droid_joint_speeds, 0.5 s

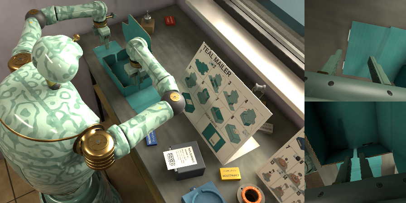R joints 99 9 -81 90 128 -121 44, 481 19 77, 0 1 -100, 98 -19 0, 19. L joints 101 59 -92 85 125 -102 46, 551 378 27, -1 -6 -100, -20 -98 7, 60. Torso joints 235. Base. Camera -88 -685 1116, 41 44 -80, 73 -68 0

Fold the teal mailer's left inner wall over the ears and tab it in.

[0.00, 0.00, 0.00, -0.01, 0.00, 0.00, 0.00, 0.78, -0.05, -0.01, 0.00, -0.02, -0.04, 0.06, -0.04, 0.45, 0.000, 0.000, 0.000, 0.002]
